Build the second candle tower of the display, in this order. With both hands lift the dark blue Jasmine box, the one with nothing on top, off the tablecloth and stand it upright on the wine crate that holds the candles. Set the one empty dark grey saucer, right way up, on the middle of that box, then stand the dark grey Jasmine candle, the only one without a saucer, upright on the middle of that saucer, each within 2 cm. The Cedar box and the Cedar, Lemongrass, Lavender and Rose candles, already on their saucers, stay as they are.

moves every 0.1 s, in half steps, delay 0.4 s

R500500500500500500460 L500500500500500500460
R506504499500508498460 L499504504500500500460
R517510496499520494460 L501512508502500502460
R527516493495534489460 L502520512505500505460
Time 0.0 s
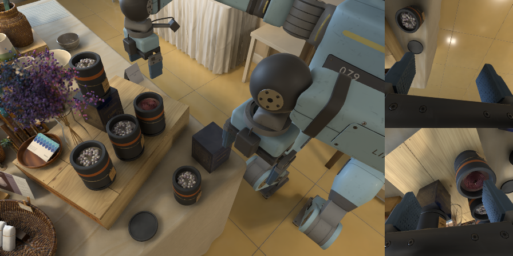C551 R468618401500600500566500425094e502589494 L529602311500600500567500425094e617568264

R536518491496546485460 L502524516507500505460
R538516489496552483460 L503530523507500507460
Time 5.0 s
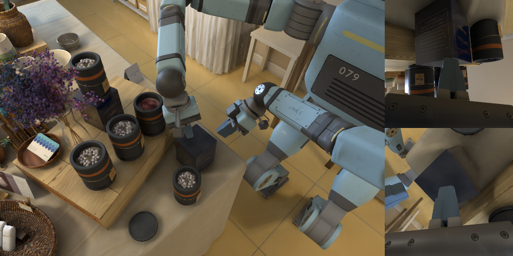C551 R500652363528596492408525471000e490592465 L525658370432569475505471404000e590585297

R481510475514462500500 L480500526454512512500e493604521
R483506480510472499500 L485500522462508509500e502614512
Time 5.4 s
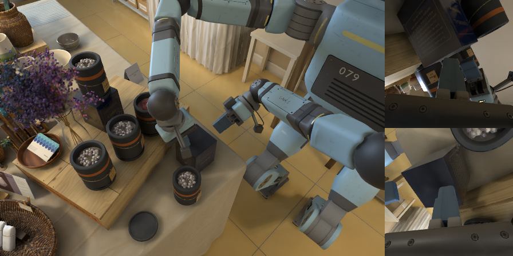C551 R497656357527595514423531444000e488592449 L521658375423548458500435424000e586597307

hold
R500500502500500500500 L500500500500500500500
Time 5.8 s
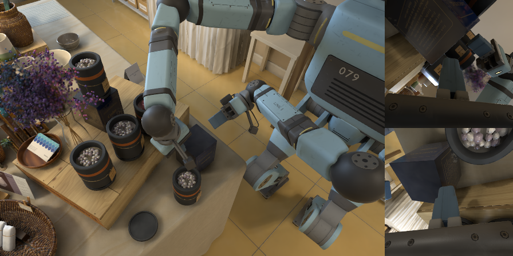C551 R494657354525594523431534436000e488592441 L519658379419537454500422438000e587614308

R502534502 L498534500e503528504
R502546502 L496546497e508544501
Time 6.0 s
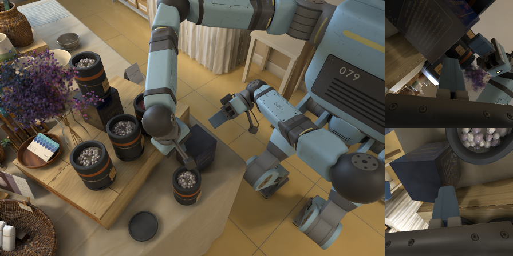C551 R494657354525594523431534436000e488592441 L519657379419537454500421438000e587614308

R500548502 L494548497e507544505
R500534500500498500500 L498534500e506528503
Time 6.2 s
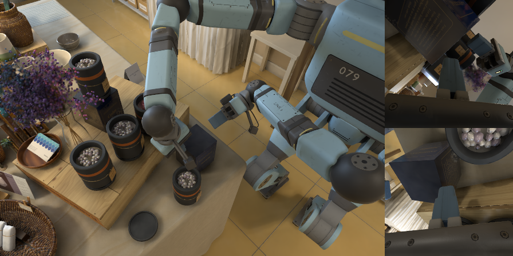C551 R494658354525594523431534436000e488592441 L519659379419537454500421438000e587615309

R502514500 L500514500
hold
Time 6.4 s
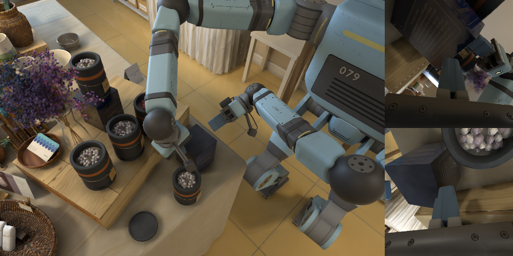C551 R494663355525594523431534436000e488594441 L518664378419537454500422438000e587620309

hold
R500500502 L498500500
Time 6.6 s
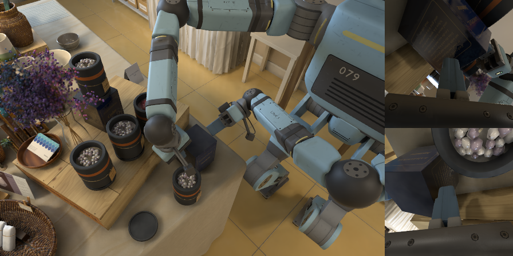C551 R494667355525594524432534436000e488596440 L518668378419537454500421438000e588623309

R507500507 L491500493e503508496
R513500512 L486500486e505514493
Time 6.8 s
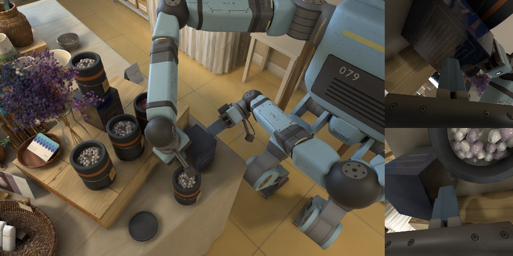C551 R494667355525594524432534435000e488596440 L518668378419537454500422438000e588623309

R513500512 L488500486e507518491
R509500509 L489500489e507518493
R507500507 L491500491e505512495
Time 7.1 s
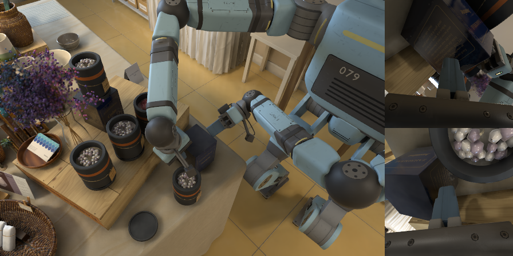C551 R495667355525594524432534435000e488596441 L517668378419537454500422438000e588624309

R507498507 L491498491
R507488507 L491486491
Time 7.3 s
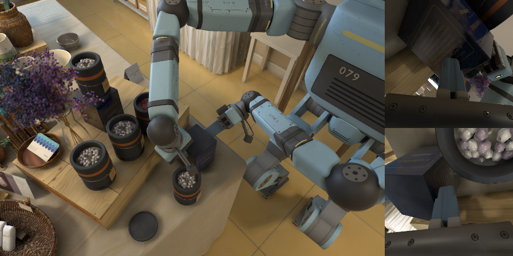C551 R496667357525594524432534435000e488596442 L516668376419537454500422438000e589626308

R505474505 L491472491
R507454505 L491454489
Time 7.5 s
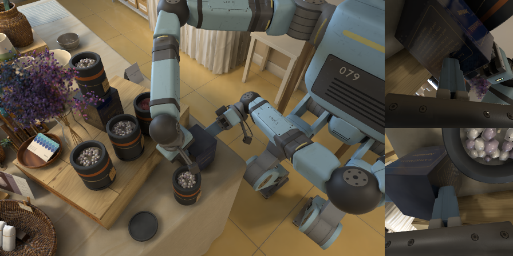C551 R497667357524594523432534435000e488596443 L515668376419537454499422438000e590627307

R507442505 L493442489
R507444505e503472508 L493442489e495466489
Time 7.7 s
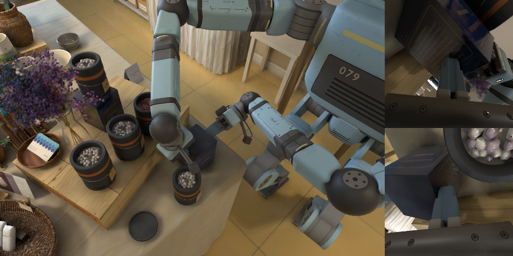C551 R497667357524594523431533435000e488596443 L515668376419537454499422438000e590627307

R507456505 L491454491e495470493
R505476505 L491474491
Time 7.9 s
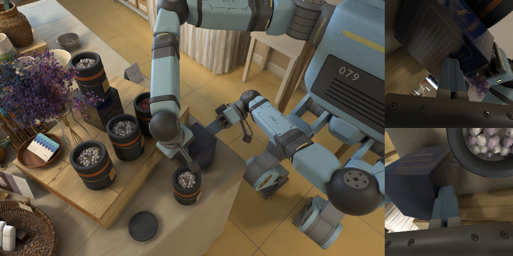C551 R497663357524594523431533435000e488594444 L515664376419538454499422438000e589625306

R505492505
hold
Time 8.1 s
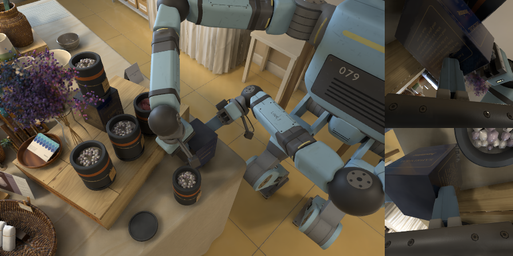C551 R497657357524594523431533435000e488591445 L515658376419538454499422438000e589622305

hold
R507476511502506498500 L491474491500502502500
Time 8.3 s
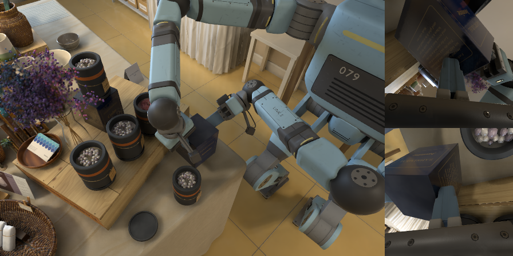C551 R497653357524594523431533435000e488589445 L515654376419538454499422438000e589620305

R504454517502510498500 L491452493500508502500
R503442525500514498500 L490442497498512502500
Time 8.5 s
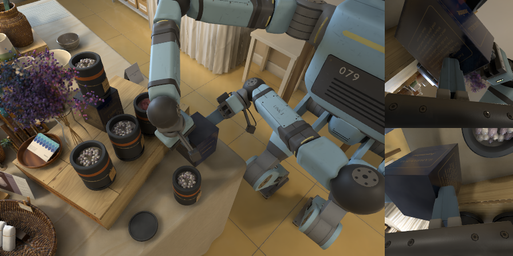C551 R497652357524594523431533435000e488589445 L515654376419538454499422438000e589620305

R500440530501516496500 L492438501498516502500e501460478
R499440536503518496500 L489438505500518502500e503458474
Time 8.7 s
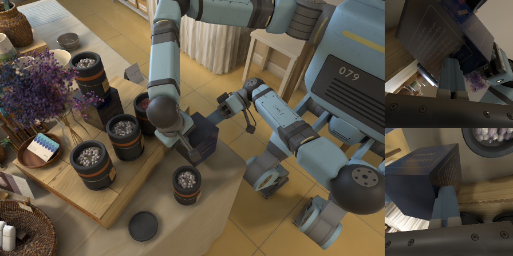C551 R497652358524594523431533436000e488589446 L515653376419538455498422438000e589619305

R499442536503520496500 L489440507500520502500e503462478
R501444540503522496500 L491442509500520502500e502464482
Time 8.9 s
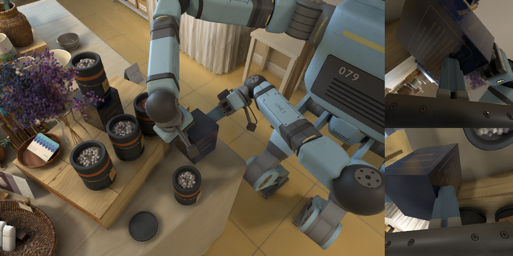C551 R496646359525595521428533439000e489587449 L515647377417538458496422438000e589616303

R502448543501522496500 L490446511500520502500
R500452542501522496500 L488450513500520502500
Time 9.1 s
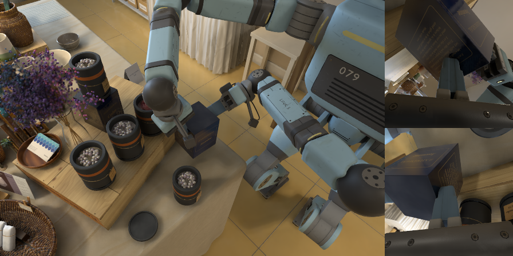C551 R495639362526595519424532444000e489584454 L515640378414537464491421439000e589612301

R502454543501522496500 L488454515502520502500
R502458545501520496500e514490548 L488458517502520502500
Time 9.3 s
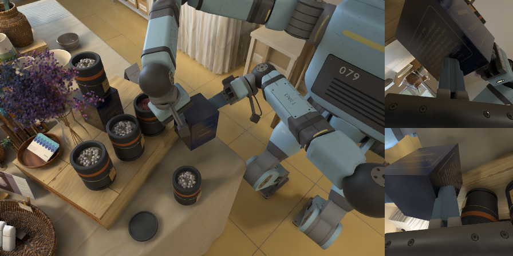C551 R494633366528595517419532451000e490583459 L516634380412537471486422440000e589608299

R502462547501520496500e516490550 L487460519500520502500
R504464547501522496500 L485462520500522502500
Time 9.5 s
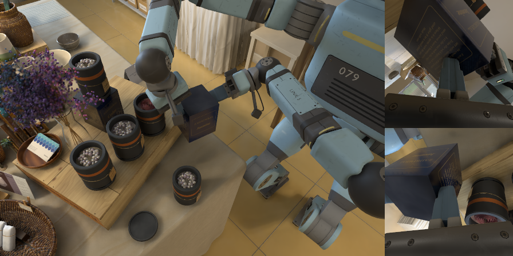C551 R493628370529595514415532458000e491582464 L516629383410538479481421441000e589605298

R504468549501522496500 L485466522502522502500
R502470549501520496500 L483470522502520502500
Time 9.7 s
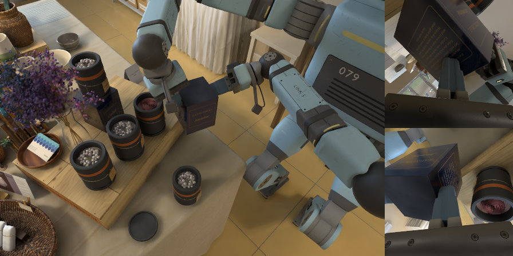C551 R492623375530595512412532465000e493581470 L516624385408538486476422442000e589603297

R501474551501520496500 L482474526502520502500
R501478553501522496500 L480478528500522502500
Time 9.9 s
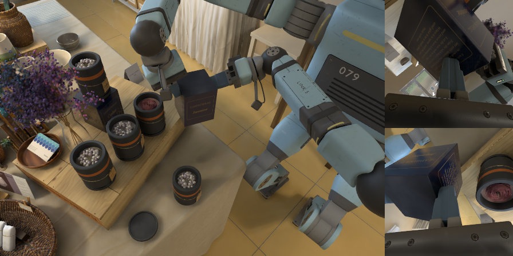C551 R491619380531595509409532473000e495580475 L516620388408538494472422445000e590601296

R501484553499522496500 L478482529500522502500
R497490554499520496500 L474490531502520502500e497494508
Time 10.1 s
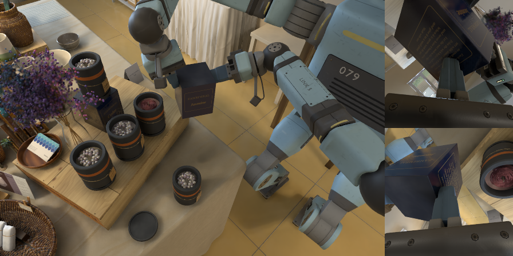C551 R490616385532595507407532481000e497581481 L516617392407538502467422447000e590600296

R495496554501520496500 L472498531502520502500
R491508549499522496500 L468508528500520502500
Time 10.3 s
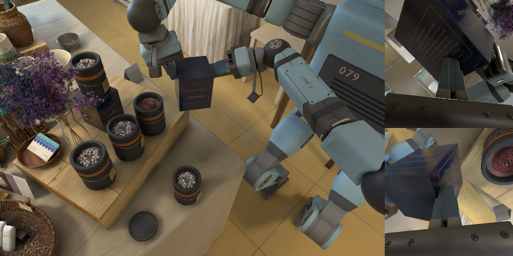C551 R489613390532595504406532489000e499582486 L515614395408537510463422450000e590599296

R490516543499522496500 L465516524500522500500
R487524537501520496500 L461524519502522500500
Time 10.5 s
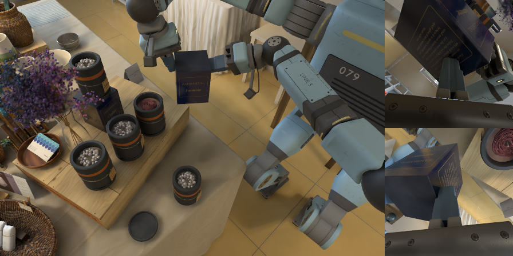C551 R488612396532595501405533496000e501584492 L514613399409537518459422454000e589598297

R484530528500520498500 L458530511502520502500
R483536520498522498500 L455536504500520502500
